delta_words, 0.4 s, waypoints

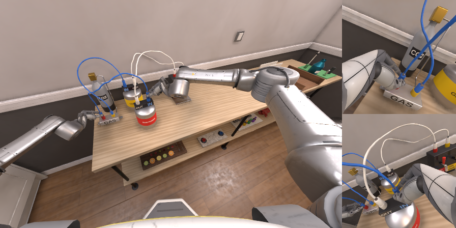R -131 418 549, -83 56 0, 4 6 100, 5, tips 16 35 135, 17 62 135, 7 49 67, -11 47 60. L -490 577 533, 48 57 67, 80 3 -60, 5, tips 16 -34 135, 17 -62 136, 7 -49 67, -11 -47 60. Base. Camera 664, 0 73 68, 100 0 0

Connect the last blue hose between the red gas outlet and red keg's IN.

R down 6 near 1 tipaway 0 close 5t507534486i507468484m500501499r500500500 L down 4 tipaway 0 close 5t508466485i507533482m500500500r500500500 B500500500
